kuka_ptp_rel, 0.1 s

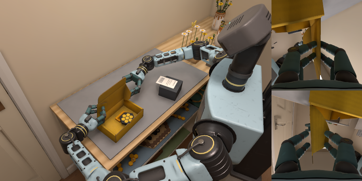R joints 51 60 -70 95 -25 47 -18, 497 -105 154, 15 97 -20, -97 10 -21, 39, tips 19 -28 131, 19 27 132, -19 29 131, -19 -27 131. L joints 56 36 -67 62 -28 67 -23, 554 65 144, -2 -99 -13, 97 -5 23, 0, tips 18 9 128, 19 -6 127, -19 -7 128, -19 9 129. Torso joints 677. Base. Camera 148 548 846, 30 -66 -69, -91 -42 0

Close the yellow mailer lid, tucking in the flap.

R: PTP_REL {A1 -1.17, A2 0.62, A3 0.55, A4 1.40, A5 -0.52, A6 -1.26, A7 -3.00}
R: GRIP(38.7)
L: PTP_REL {A1 -1.06, A2 0.22, A3 0.87, A4 0.46, A5 -0.08, A6 0.35, A7 -3.48}
